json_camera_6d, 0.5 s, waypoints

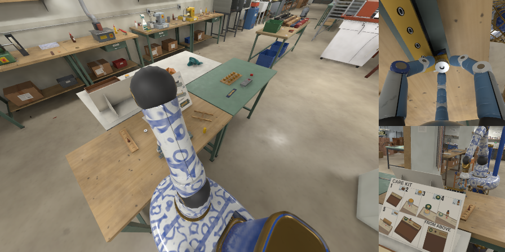R -134 147 779, 0 65 76, 1 76 -65, 31, tips 0 -23 146, 20 12 146, -20 11 147. Base. Camera 760, 0 -65 -76
{"arm": {"position": [-0.134, 0.147, 0.779], "rotation": [1.000, -0.011, 0.008, 0.014, 0.761, -0.648], "gripper": 0.031, "thumb": [0.000, -0.023, 0.146], "index": [0.020, 0.012, 0.146], "middle": [-0.020, 0.011, 0.147]}, "base": [0.000, 0.000, 0.000]}

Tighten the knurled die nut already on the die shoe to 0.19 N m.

{"arm": {"position": [-0.135, 0.146, 0.779], "rotation": [1.000, -0.006, 0.005, 0.008, 0.761, -0.649], "gripper": 0.021, "thumb": [0.000, -0.019, 0.146], "index": [0.016, 0.009, 0.146], "middle": [-0.015, 0.009, 0.147]}, "base": [0.000, 0.000, 0.000]}
